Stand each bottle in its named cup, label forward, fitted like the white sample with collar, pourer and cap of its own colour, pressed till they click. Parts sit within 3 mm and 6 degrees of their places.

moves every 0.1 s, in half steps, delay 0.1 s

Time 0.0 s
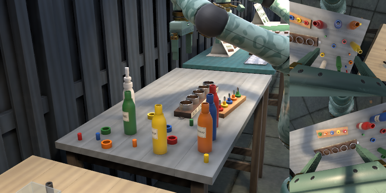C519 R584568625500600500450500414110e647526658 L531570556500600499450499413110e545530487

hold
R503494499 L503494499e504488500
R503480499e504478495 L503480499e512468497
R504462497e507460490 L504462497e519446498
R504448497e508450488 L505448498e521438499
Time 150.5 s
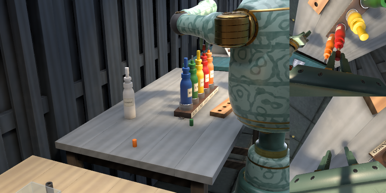C519 R632641696500600500410500457042e688548670 L571587672500593537400500500016e535543589

L501522498
L499522497
L499518497
hold
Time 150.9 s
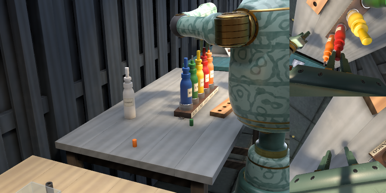C519 R632641696500600500410500457042e687548670 L571590672500592538400500500016e535545589

L499510502
L500504500
L500502500
hold
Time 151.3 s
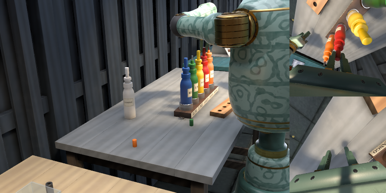C519 R632641696500600500410500457042e687548670 L571590672500593538400500500016e535545589

hold
hold
L499502497500500500526
hold
hold
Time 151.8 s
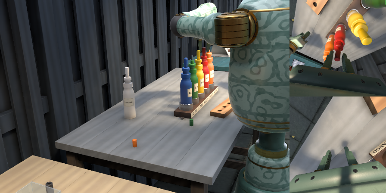C519 R632641696500600500410500457042e688548670 L571590672500593538400500500041e535545589

hold
L500498500
R495498497500498500500 L500488500
R486498493 L501474498
R472498489500494500500 L500454496
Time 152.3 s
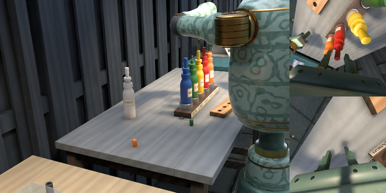C519 R631641696500600500410500457042e687548670 L571589672500593538400500500042e535545589

R460498483500492500500 L494440490498498499500
R444498473500490500500 L479450470496492498500
R434498461500488500500 L465470448496488500500
R430496448500486500500 L447486425494484499500
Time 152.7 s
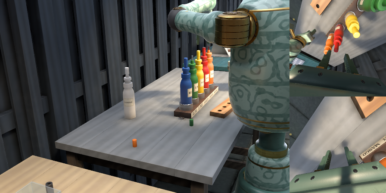C519 R619641690500600500413500450042e679549673 L568578667498593536400500495042e529537586

R431496440500484500500 L437494409492480498500
R438496432500484500500e447498512 L432500402491478500500
R445496426500484500500 L433500400491478500500
R451496423500484500500 L432502398489478499500
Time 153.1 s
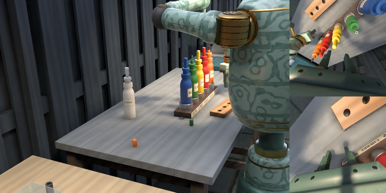C519 R607640679500600500419500442042e671549675 L556578650494595532402500482042e516535578

R454498420500486500500 L432502398488478497500
R455498418500486500500 L434502399488478497500e439488419
R458496417499484502500 L433500400490478497500
R463496415497484501500 L433502400490478497500
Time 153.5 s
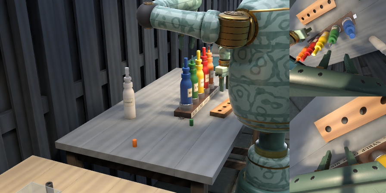C519 R596640660500600501427500432042e658551676 L540578627492597525406501465042e500530557

R466496414498484499500 L434504399490478497500
R466498414500484500500 L435516401490478497500
R466498414500484500500 L437532405490478497500
R466498414500486500500 L441550411491478496500
